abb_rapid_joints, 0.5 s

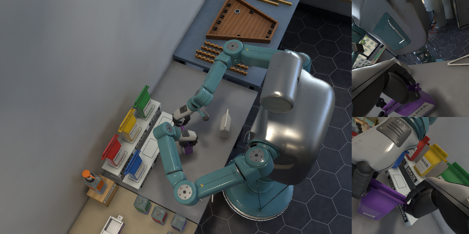R joints 86 6 -89 96 46 -68 64, 466 119 161, -1 6 -100, 84 55 3, 4, tips 16 36 124, 21 61 126, 5 50 123. L joints 75 50 -72 101 114 -91 -85, 386 202 159, 0 0 -100, 71 71 0, 19, tips 15 -25 125, 21 -60 125, 4 -60 126. Torso joints 314. Base. Camera 87 726 1641, 25 -38 -89, -89 -45 -6
T_ROB_R: MoveAbsJ [85.6,5.6,-89.3,95.7,46.5,-68.4,64.1], vmax, fine, tool0;
T_ROB_R: g_MoveTo 4.3;
T_ROB_R: Set_thumb [16.2,36.0,124.0];
T_ROB_R: Set_index [21.2,61.0,125.6];
T_ROB_R: Set_middle [4.6,49.6,122.6];
T_ROB_L: MoveAbsJ [75.3,50.2,-72.0,101.5,113.7,-90.9,-84.9], vmax, fine, tool0;
T_ROB_L: g_MoveTo 19.3;
T_ROB_L: Set_thumb [15.0,-25.5,124.7];
T_ROB_L: Set_index [21.2,-60.0,125.1];
T_ROB_L: Set_middle [4.4,-59.6,125.8];
Set_torso [314.0];
Set_base [0.0,0.0,0.0];

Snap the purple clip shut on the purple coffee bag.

T_ROB_R: g_MoveTo 0.0;
T_ROB_R: Set_thumb [19.5,49.3,119.7];
T_ROB_R: Set_index [20.9,48.9,121.8];
T_ROB_R: Set_middle [4.8,49.4,123.0];
T_ROB_L: MoveAbsJ [75.3,50.2,-72.0,101.3,113.6,-90.9,-84.9], vmax, fine, tool0;
T_ROB_L: g_MoveTo 0.0;
T_ROB_L: Set_thumb [20.3,-68.0,105.4];
T_ROB_L: Set_index [19.2,-31.1,112.4];
T_ROB_L: Set_middle [4.2,-46.2,118.7];
Set_base [-0.1,0.1,0.0];
